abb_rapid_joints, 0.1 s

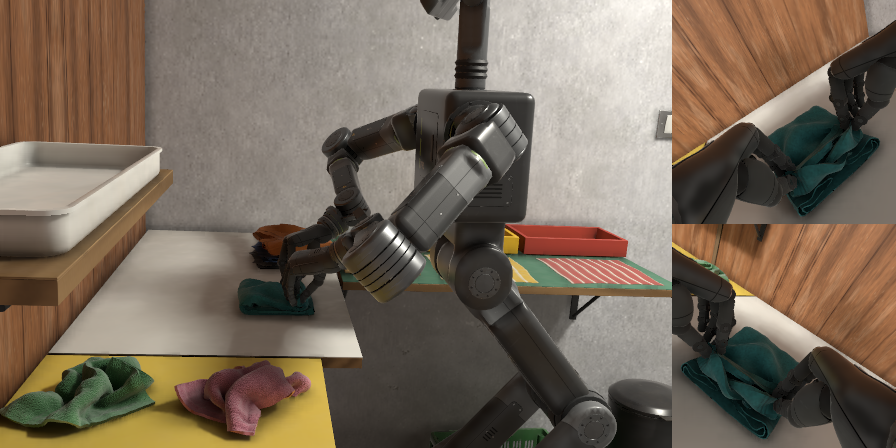R joints 65 54 -114 136 -14 -61 106, 335 -102 840, 21 28 -94, 93 23 28, 0, tips 13 39 124, 21 49 125, 4 51 126, -13 47 121, -27 49 109. L joints 52 39 -100 133 -11 -74 97, 330 23 841, 22 -27 -94, -93 22 -28, 1, tips 16 -36 125, 22 -52 126, 5 -52 126, -13 -47 121, -27 -49 109. Torso joints 314. Base. Camera 391 1409 1283, -9 -97 -20, -100 8 5
T_ROB_R: MoveAbsJ [64.8,54.3,-113.8,135.7,-14.0,-60.7,105.9], vmax, fine, tool0;
T_ROB_R: g_MoveTo 0.0;
T_ROB_R: Set_thumb [13.2,39.3,124.5];
T_ROB_R: Set_index [21.1,49.5,125.4];
T_ROB_R: Set_middle [4.0,51.1,126.1];
T_ROB_R: Set_ring [-12.9,46.8,121.2];
T_ROB_R: Set_little [-27.2,49.2,109.0];
T_ROB_L: MoveAbsJ [52.0,38.9,-100.2,132.7,-10.6,-74.1,97.2], vmax, fine, tool0;
T_ROB_L: g_MoveTo 0.7;
T_ROB_L: Set_thumb [16.1,-36.3,124.7];
T_ROB_L: Set_index [21.9,-52.1,126.2];
T_ROB_L: Set_middle [5.0,-51.9,126.1];
T_ROB_L: Set_ring [-12.6,-46.8,121.2];
T_ROB_L: Set_little [-27.3,-49.0,109.3];
Set_torso [313.8];
Set_base [0.0,0.0,0.0];

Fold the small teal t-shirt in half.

T_ROB_R: MoveAbsJ [65.7,54.0,-113.8,136.1,-11.1,-61.1,104.9], vmax, fine, tool0;
T_ROB_R: Set_thumb [15.2,33.3,123.5];
T_ROB_R: Set_index [21.1,60.5,126.4];
T_ROB_R: Set_middle [4.0,62.1,126.1];
T_ROB_R: Set_ring [-12.9,59.8,122.2];
T_ROB_R: Set_little [-30.2,66.2,111.0];
T_ROB_L: MoveAbsJ [52.5,38.9,-99.9,133.0,-8.2,-74.0,96.5], vmax, fine, tool0;
T_ROB_L: g_MoveTo 0.0;
T_ROB_L: Set_thumb [16.1,-40.3,121.7];
T_ROB_L: Set_index [20.9,-58.1,126.2];
T_ROB_L: Set_middle [4.0,-61.9,126.1];
T_ROB_L: Set_ring [-13.6,-59.8,122.2];
T_ROB_L: Set_little [-29.3,-63.0,110.3];
Set_base [0.0,0.1,0.0];
